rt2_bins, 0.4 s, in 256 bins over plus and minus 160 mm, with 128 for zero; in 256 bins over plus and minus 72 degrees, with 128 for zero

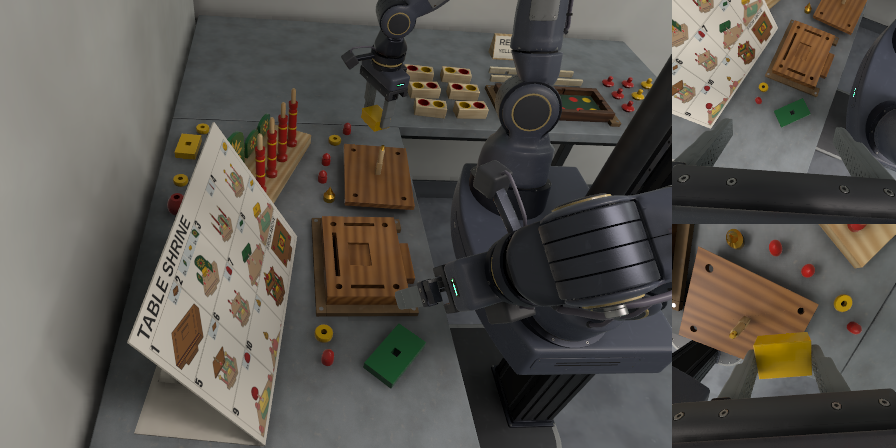R 320 -324 949, 0 -1 -100, 44 -90 1, 55. L 333 273 1125, 17 -50 -85, -95 -31 0, 110. Base. Camera 532 621 1587, -11 -69 -72, -99 6 10

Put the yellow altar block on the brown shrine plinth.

0 141 201 133 128 128 113 151 128 128 128 128 128 128 0 128 128 128
